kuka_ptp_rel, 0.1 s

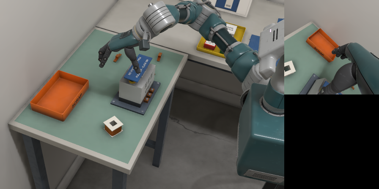R joints 99 50 -67 117 74 -98 61, 505 -127 208, 0 0 -100, 100 0 0, 96, tips 15 -12 123, 21 106 124, 4 106 125, -13 107 122, -28 104 102. Torso joints 526. Base. Camera 298 735 977, 10 -70 -71, -97 -21 7

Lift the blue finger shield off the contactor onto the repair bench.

PTP_REL {A1 0.01, A2 -0.12, A3 -0.04, A4 -0.07, A5 -0.04, A6 -0.03, A7 0.03}
SET_base({forward -0.2, left -2.1, turn_left -0.16})
